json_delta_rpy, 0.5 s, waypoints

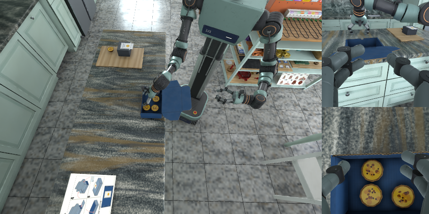R 623 -294 1011, 23 -45 -86, -90 -44 -1, 76, tips 0 -47 145, 12 46 147, -12 46 146. L 429 154 1129, 18 -98 -10, -98 -17 -2, 32, tips 0 25 145, 12 -24 146, -12 -24 147. Base. Camera 1048 14 1910, -42 -17 -89, -44 90 3

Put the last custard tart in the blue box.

{"right": {"position": {"x": -57.6, "y": -176.2, "z": 5.4}, "rotation": {"roll": 0.8, "pitch": 0.7, "yaw": 5.9}, "grip": 0.61, "thumb": {"thumb_x": 0.0, "thumb_y": -0.2, "thumb_z": 0.0}, "index": {"index_x": 0.0, "index_y": 0.7, "index_z": -0.1}, "middle": {"middle_x": 0.0, "middle_y": 0.4, "middle_z": 0.0}}, "left": {"position": {"x": -0.2, "y": -1.6, "z": 0.4}, "thumb": {"thumb_x": 0.0, "thumb_y": 0.1, "thumb_z": 0.0}, "index": {"index_x": 0.0, "index_y": -0.3, "index_z": 0.1}, "middle": {"middle_x": 0.0, "middle_y": 0.5, "middle_z": -0.8}}, "base": {"forward": 0.1, "left": 0.2, "turn_left": 0.0}}
